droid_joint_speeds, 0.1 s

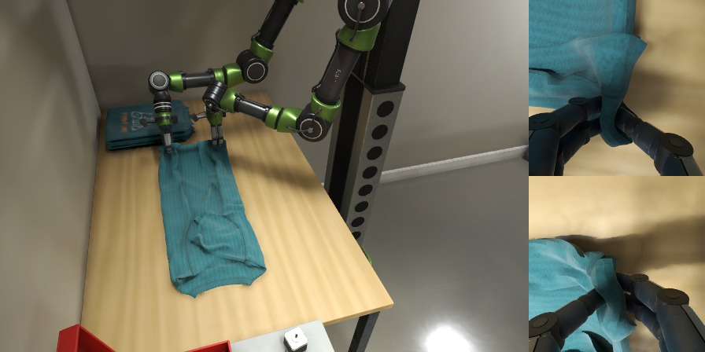R joints -4 23 71 42 -89 94, 610 -109 902, 3 4 -100, 0 -100 -4, 2, tips 0 -15 144, 12 4 147, -12 6 147. L joints -38 8 91 30 -75 126, 432 -112 901, 2 3 -100, 0 -100 -3, 1, tips 0 3 145, 12 -17 146, -12 -14 146. Torso joints 729. Base. Camera 590 1080 1716, -22 -74 -64, -96 28 1

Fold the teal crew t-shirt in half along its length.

[-0.15, -0.01, 0.24, -0.06, 0.00, 0.22, 1.00, 0.000, 0.000, 0.000, 0.000, 0.000, 0.000, 0.000, 0.000, 0.000, 0.14, -0.17, 0.39, 0.04, -0.15, -0.07, 1.00, 0.000, 0.000, 0.000, 0.000, 0.000, 0.000, 0.000, 0.000, 0.000, 0.000, 0.000, 0.000, 0.00]
